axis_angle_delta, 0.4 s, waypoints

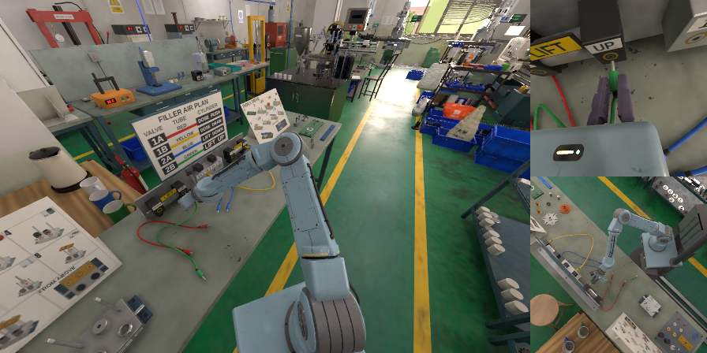R 636 309 60, 61 51 -60, 64 -77 -1, 12. Camera 20 159 643, 71 -23 -66, -31 -95 0

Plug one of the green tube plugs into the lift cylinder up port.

position: 0.8 0.6 0.0; rotation: 0.86 0.47 0.20 0.1; gripper: 0.0
